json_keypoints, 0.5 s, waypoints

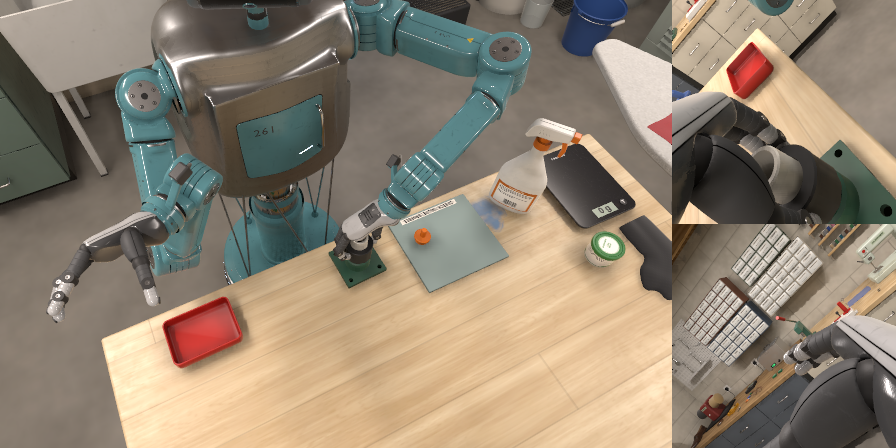R 495 -388 389, 94 -33 2, -33 -94 4, 96, tips 15 -12 123, 21 106 124, 4 106 125. L 429 36 82, 1 1 -100, 5 100 1, 50, tips 14 -13 124, 21 -79 125, 4 -78 125. Base. Camera 834 -242 963, -46 25 -85, 47 88 1
{"right": {"points": [381.5, -347.9, 387.1, 513.9, -332.8, 386.8, 475.6, -442.2, 391.4], "thumb": [15.0, -11.9, 123.1], "index": [21.2, 105.6, 124.3], "middle": [4.0, 106.1, 125.3]}, "left": {"points": [427.7, 35.5, 202.1, 430.7, 71.5, 82.3, 427.4, 1.1, 81.8], "thumb": [14.1, -13.4, 124.4], "index": [21.5, -79.4, 125.4], "middle": [3.6, -78.3, 124.9]}, "base": [0.0, 0.0, 0.000]}

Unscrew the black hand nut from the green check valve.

{"right": {"points": [382.0, -348.6, 386.7, 514.4, -333.6, 386.2, 476.0, -443.0, 390.8]}, "left": {"points": [426.8, 34.7, 201.7, 422.1, 62.2, 81.7, 432.5, 7.4, 81.7], "thumb": [18.9, -50.8, 114.7], "index": [20.6, -56.4, 120.7], "middle": [4.4, -67.3, 121.9]}, "base": [-0.1, 0.4, 0.000]}
